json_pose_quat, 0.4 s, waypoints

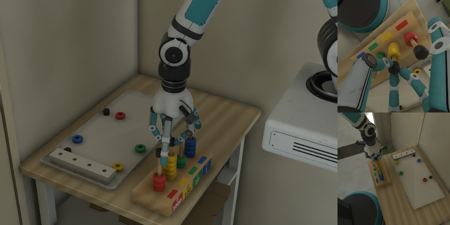R 412 142 167, 0 0 -100, 100 -4 0, 19, tips 0 -17 146, 90 -29 145, 11 15 146, -10 15 146, -89 -29 145. Base. Camera -53 1099 915, 38 -76 -53, -89 -46 3
{"arm": {"position": [0.412, 0.142, 0.167], "rotation": [0.000, 0.721, 0.693, -0.001], "gripper": 0.019, "thumb": [0.000, -0.017, 0.146], "index": [0.090, -0.029, 0.145], "middle": [0.011, 0.015, 0.146], "ring": [-0.010, 0.015, 0.146], "little": [-0.089, -0.029, 0.145]}, "base": [0.000, 0.000, 0.000]}

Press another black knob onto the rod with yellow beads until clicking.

{"arm": {"position": [0.415, 0.142, 0.189], "rotation": [0.001, 0.716, 0.699, 0.002], "gripper": 0.040, "thumb": [0.000, -0.029, 0.146], "index": [0.103, -0.033, 0.137], "middle": [0.017, 0.024, 0.146], "ring": [-0.018, 0.023, 0.146], "little": [-0.102, -0.033, 0.137]}}
